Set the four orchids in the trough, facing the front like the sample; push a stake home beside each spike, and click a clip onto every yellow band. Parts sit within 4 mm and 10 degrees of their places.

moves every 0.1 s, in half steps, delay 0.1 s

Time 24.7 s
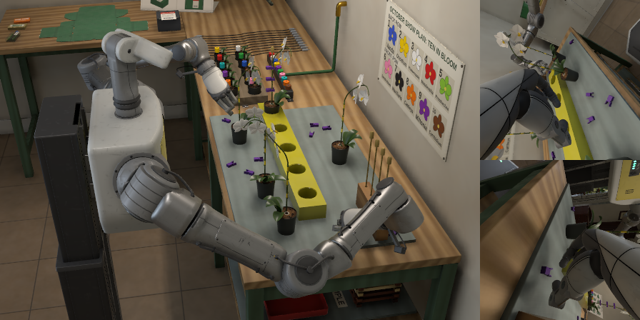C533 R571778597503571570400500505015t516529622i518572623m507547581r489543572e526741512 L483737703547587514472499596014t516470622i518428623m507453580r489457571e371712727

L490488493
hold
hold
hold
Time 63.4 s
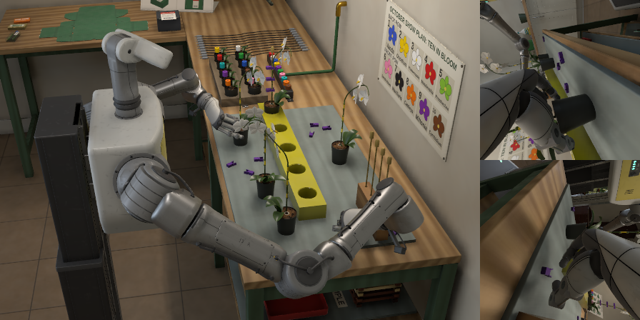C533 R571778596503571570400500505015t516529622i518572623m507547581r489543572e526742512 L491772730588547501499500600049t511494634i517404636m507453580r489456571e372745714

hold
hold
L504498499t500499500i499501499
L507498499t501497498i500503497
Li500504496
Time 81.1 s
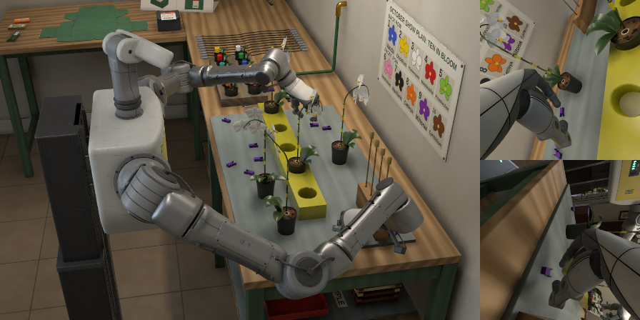C533 R571778596503571570400500505015t516529622i518572623m507547581r489543572e526742512 L552755717516596523415501553015t516471622i518427624m507453580r489457571e440725735

L604564534479446507500
L595570533477450506500
L580572527477454506500
L561564516482464504500
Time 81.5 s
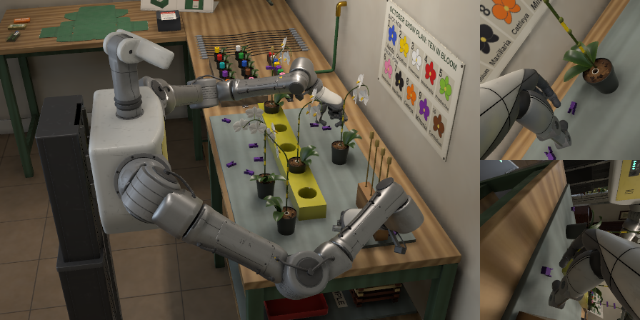C533 R571778596503571570400500505015t516529622i518572623m507547581r489543572e526742512 L574767724503599511401501517015t516471622i518427624m507453580r489457571e462734724

L538554502489474500500
L517536494496484499500
L503518494499494499500
hold
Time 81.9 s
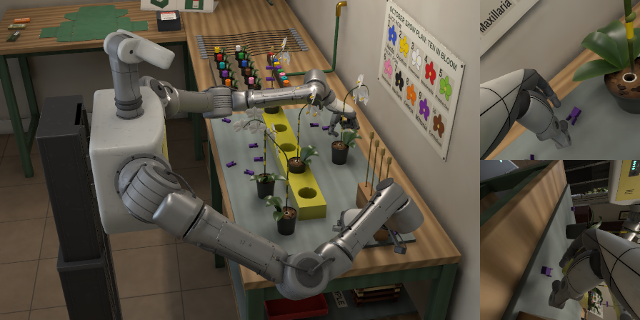C533 R571778596503571570400500505015t516529622i518572623m507547581r489543572e526742511 L583779726499600500400499496015t516471622i518427624m507453580r489457571e471739716

hold
hold
L500506489501498499500
L502516482
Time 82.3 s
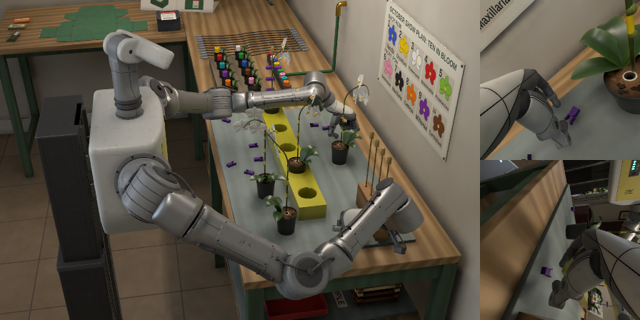C533 R571778596503571570400500505015t516529622i518572623m507547581r489543572e526742512 L583779726500600500400500496015t516471622i518427624m507453580r489457571e471739716

L503522477500498500500
L502522479500498500500
L499518484
L497512492
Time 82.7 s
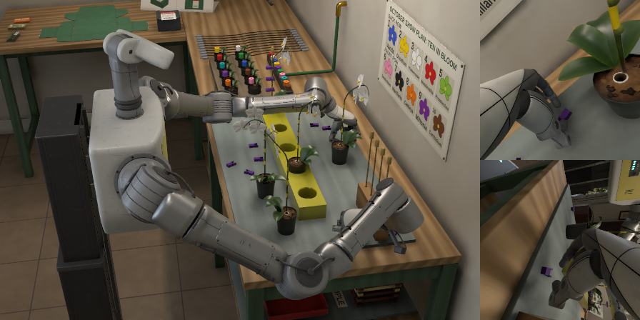C533 R571778596503571570400500505015t516529622i518572623m507547581r489543572e526742512 L584784722500600500400500495015t516471622i518427624m507453580r489457571e471742714

hold
hold
hold
Lt500497500i500503500
L497502497t501495500i501504500
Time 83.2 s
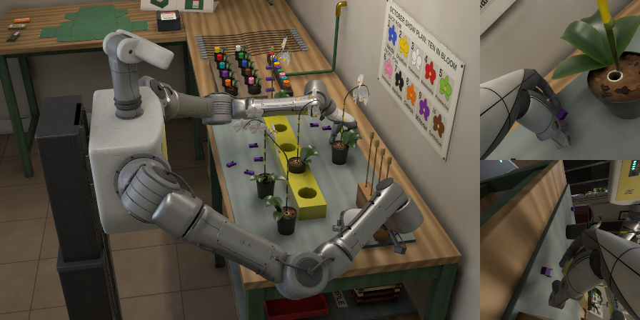C533 R571778596503571570400500505015t516529622i518572623m507547581r489543572e526742512 L584785721500600500400500494015t516471622i518428623m507453580r489457571e471743714

hold
Lt501495500i501505500
Lt501495500
Lt501495500i500504500
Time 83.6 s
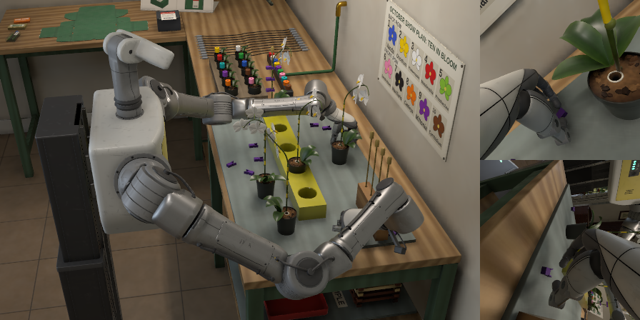C533 R571778596503571570400500505015t516529622i518572623m507547581r489543572e526742512 L584785721501600500400501494009t517466622i518430623m507453580r489457571e471743714

Lt501495500i500505500
Lt501495500
Lt501495500i501505500
Lt500499500i500501500
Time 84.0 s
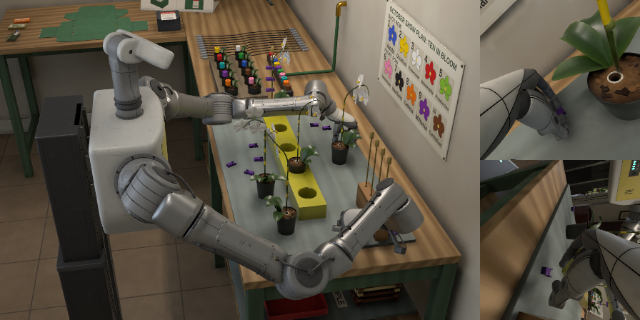C533 R571778596503571570400500505015t516529622i518572623m507547581r489543572e526742512 L584785721501600500400501494002t518460622i518432624m507453580r489457571e471743714

Lt501491496i502511495m500500499r500500499
Lt502481491i504521489m500500496r500500497
Lt503474486i506527484
Lt503474487i505524486m500500496r500500497
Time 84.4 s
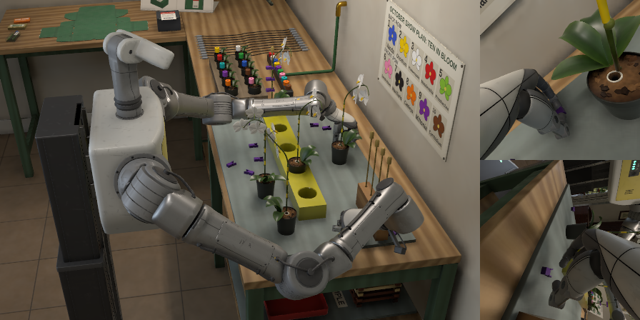C533 R571778596503571570400500505015t516529622i518572623m507547581r489543572e526742512 L584785721500600500400500494000t518459622i519435622m507453577r489457569e471743714

L497490497t503473486i505524486m500500497r500500497
L497474497t503473486m500500497r500500497
L492450500503506500500t503473486m500500497r500500497
L483426500506516503500t503473486m500500497r500499497
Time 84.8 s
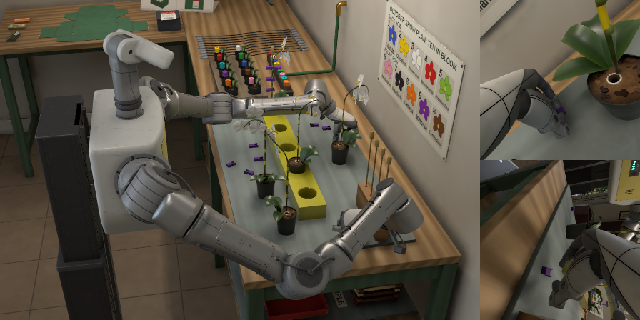C533 R571778596503571570400500505015t516529622i518572623m507547581r489543572e526742512 L584783721500600500400500495000t518458622i519435622m507453574r489457566e471742714

L458410500511524506500t503473486m500500497r500499497
L428410498517530509500t503473486m500500497r500499497
L398426494518534510500t503473486m500499497
L381442485514536509500t503473486r500499498
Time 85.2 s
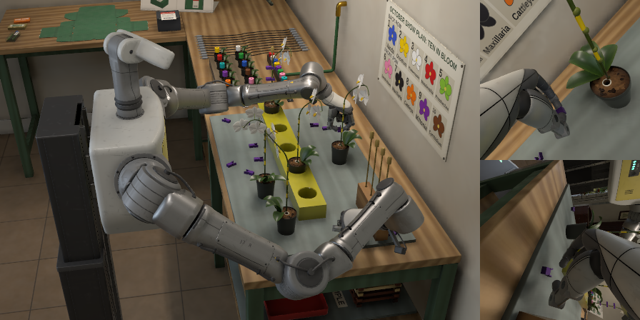C533 R571778596503571570400499505015t516529622i518572623m507547581r489543572e526742512 L576767722498600509401497510000t518458622i519435623m507453570r489455562e466734722

L371462475504540507500t503473485
L369476467493544507500t503473485m500499499r500498499
L370490463484548507500t503473485
L370500463480552508500t503473485e405480524
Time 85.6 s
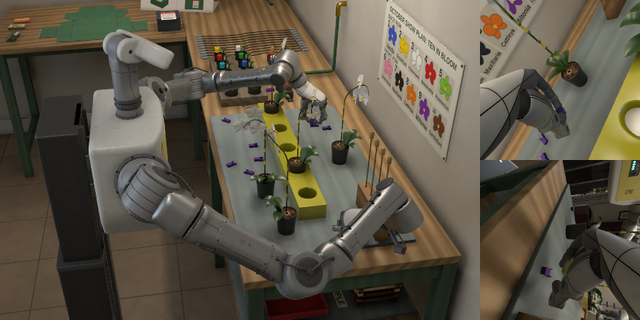C533 R571778596503571570400499505015t516529622i518572623m507547581r489543572e526742512 L547758717498599514409492541000t518458622i519435623m507451568r489454560e439726734

L370512465480558508500t504473485e411486515
L370522471482562507500t504473485e415492508
L373532480486562506500t504473485e424498502
L376540488492564503500t504473485e428504498
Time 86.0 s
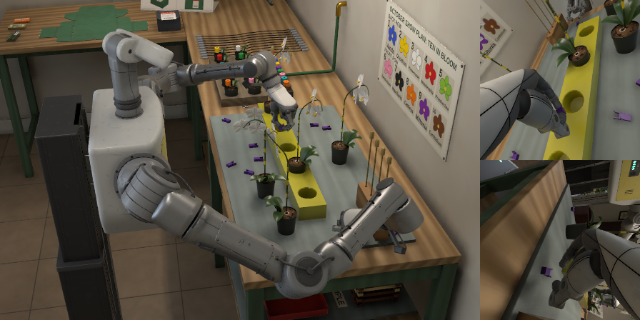C533 R571778596503571570400499505015t516529622i518572623m507547581r489543572e526742512 L524761710498600504430495571000t518458622i519435623m507451567r489453560e424724736

L381552494494564500500t504473485
L388564498496562499500t504473485
L412570500497552500500t504473485
L445572501497536500500t504473485
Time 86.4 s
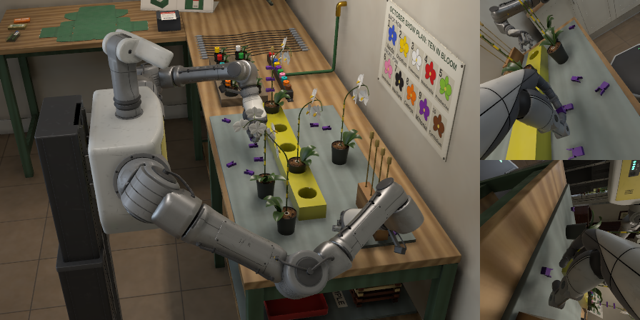C533 R571778596503571570400500505015t516529622i518572623m507547581r489543572e526742512 L500771709500600501467499595000t518458622i519435623m507451567r489453560e408726735

L475560500499518501500t504473485i505524486
L490544499t504473485
L497522497501502501500t504473485
L497508497t504473485
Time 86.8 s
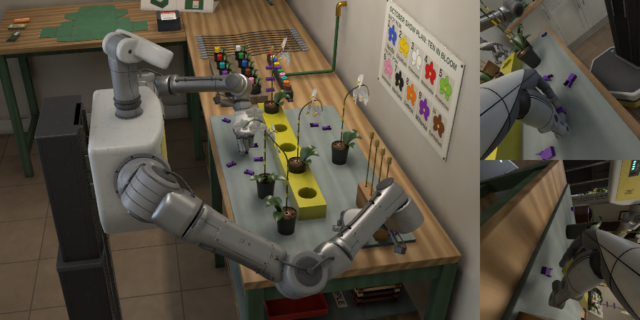C533 R571778596503571570400500505015t516529622i518572623m507547581r489543572e526742512 L493785709500600500484500599000t518458622i519435622m507451567r489453560e406731733

Lt504473485
Lt504473485
Lt504473486i505524487
Lt501486494i502513495
Lt500500501i500501500
Lt500501500i500499500
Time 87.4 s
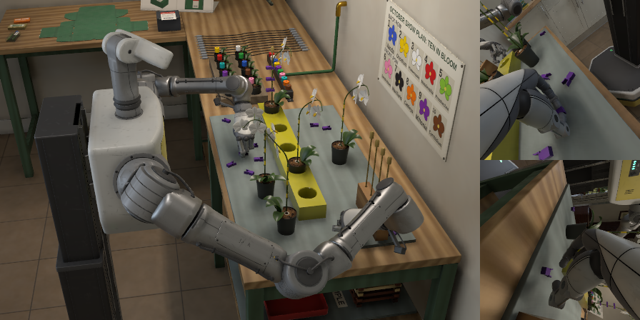C533 R571778596503571570400500505015t516529622i518572623m507547581r489543572e526742512 L493785709500600501484499599000t518458622i519435623m507451567r489453560e406731733

hold
L497502500t500501500i500499500
Lt500501500i500499500
Lt499506500i499495501m500500501
Lt498513500i499490501m500501506r500502505
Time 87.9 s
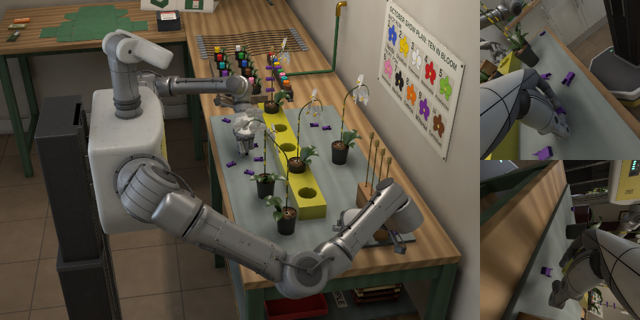C533 R571778596503571570400500505015t516529622i518572623m507547581r489543572e526742512 L493785709500600500484500599002t518460621i519433622m507451567r489453560e406731733

Lt498514501i498489502r500503507
Lt498513501i498488502m500500506r500503507
Li498490503m500500506r500501506
Lt499503501i499497502m500501507r500500505
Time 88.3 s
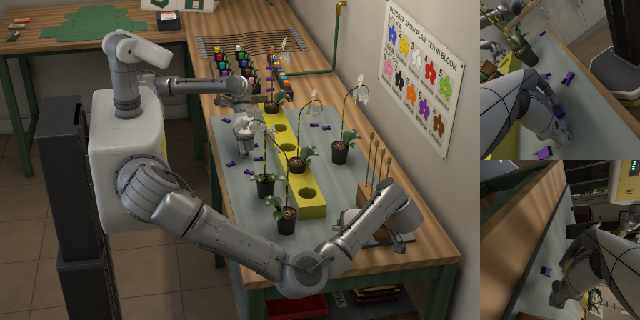C533 R571778596503571570400500505015t516529622i518572623m507547581r489543572e526742512 L493785710500600500484500599016t516472621i518426622m507452573r489456567e406731733

Lt501491499i501506499m500501503r500500502
Lt502480495i503516495m500500498r500500498
Lt503471490i505525489m500500496
Lt502479492i504521491r500500497
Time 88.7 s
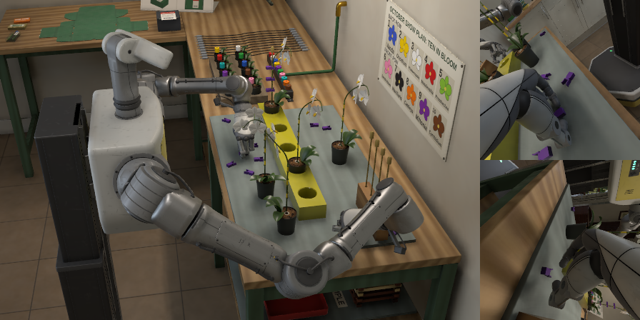C533 R571778596503571570400500505015t516529622i518572623m507547581r489543572e526742512 L493785709500600500484500599008t517466621i518431621m507453578r489456570e406731733

L499484496t498512504i498490505m500500504r500500503
L500460494501498499500t497514504i495488505
L508442497499486501500t497516504i493486505
L521434502497466506500t499506501i497495501
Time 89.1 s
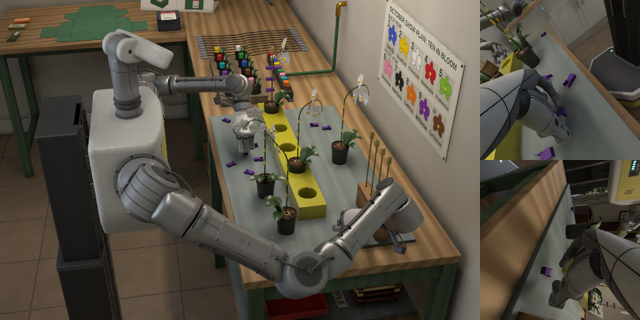C533 R571778596503571570400500505015t516529622i518572623m507547581r489543572e526742512 L493781709500600501483499598014t516471622i519427624m507453580r489457571e406728734

L541434504493450510500t500499499i499502499
L564436507491442511500t501496499i501504499
L582444509487438510500
L592450508487438507500
